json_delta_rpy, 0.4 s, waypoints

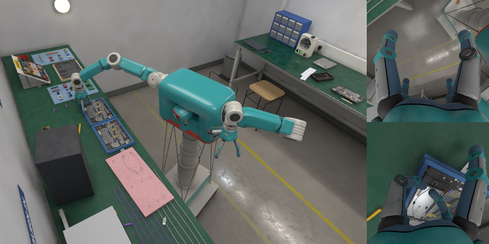R 298 -753 31, -2 1 -100, -80 60 2, 9, tips 0 -11 112, 86 0 116, 0 11 112, -87 0 116. L 271 341 339, 0 0 -100, 0 -100 0, 126, tips 0 73 123, 73 0 123, 0 -73 123, -73 0 123. Base. Camera 1041 605 1181, -62 -41 -67, -60 80 7

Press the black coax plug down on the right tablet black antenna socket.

{"right": {"position": {"x": 8.9, "y": -15.7, "z": 1.9}, "rotation": {"roll": -6.4, "pitch": -8.1, "yaw": 0.5}, "grip": 0.40, "thumb": {"thumb_x": 0.0, "thumb_y": -20.8, "thumb_z": 1.0}, "index": {"index_x": 9.5, "index_y": 0.0, "index_z": -7.1}, "middle": {"middle_x": 0.0, "middle_y": 20.4, "middle_z": -0.1}, "ring": {"ring_x": -4.7, "ring_y": 0.0, "ring_z": -3.6}}, "left": {"position": {"x": 0.1, "y": -0.2, "z": -0.1}}}
